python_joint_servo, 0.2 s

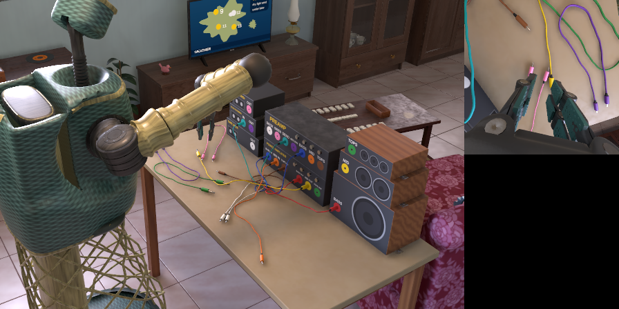R joints 108 3 61 98 107 61 -142, 634 203 120, -1 -1 -100, -74 67 0, 30. Torso joints 648. Base. Camera -526 -1670 1350, 49 70 -52, 83 -56 1
arm.servo_j([1.884, 0.047, 1.056, 1.707, 1.860, 1.064, -2.475])
arm.gripper.move(0.030)
torso.move(0.648)
base.move(0.000, 0.000, 0.000)

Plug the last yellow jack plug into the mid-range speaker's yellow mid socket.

arm.servo_j([1.821, -0.016, 1.056, 1.647, 1.816, 1.051, -2.714])
torso.move(0.649)
